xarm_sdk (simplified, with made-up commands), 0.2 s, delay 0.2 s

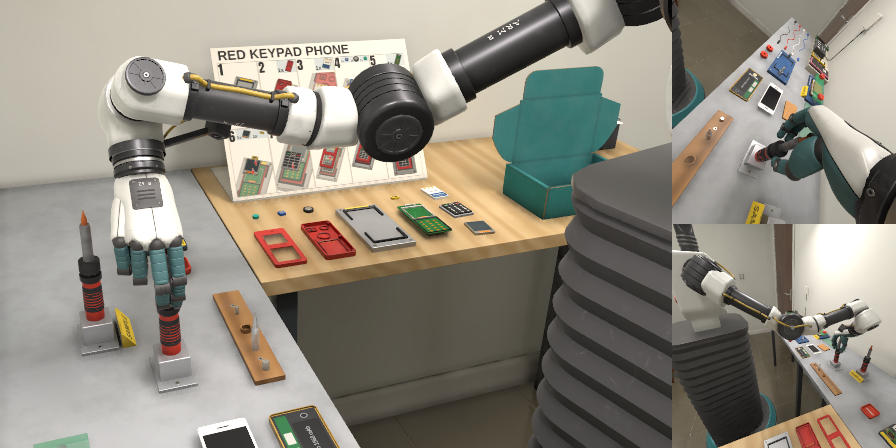R 540 -382 123, 0 0 -100, 27 96 0, 30, tips 15 24 124, 24 69 125, 6 70 125, -10 40 66, -21 39 60. Base. Camera 830 370 583, -53 -74 -42, -82 57 3
arm.set_servo_cartesian([540.5, -381.5, 122.9, 179.9, -0.3, 164.2])
arm.set_gripper_position(268)
arm.move_thumb(14.7, 24.2, 124.5)
arm.move_index(23.6, 69.2, 125.1)
arm.move_middle(5.9, 69.6, 124.9)
arm.move_ring(-9.7, 40.4, 66.1)
arm.move_little(-20.9, 39.0, 59.7)
base.move(0.0, 0.0, 0.0)

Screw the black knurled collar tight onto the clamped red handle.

arm.set_servo_cartesian([540.6, -381.4, 122.9, 180.0, -0.3, 164.1])
arm.set_gripper_position(199)
arm.move_thumb(14.7, 26.0, 124.6)
arm.move_index(23.6, 62.4, 125.2)
arm.move_middle(5.9, 62.7, 124.9)
arm.move_little(-20.7, 38.9, 59.7)
base.move(0.2, -0.1, 0.0)
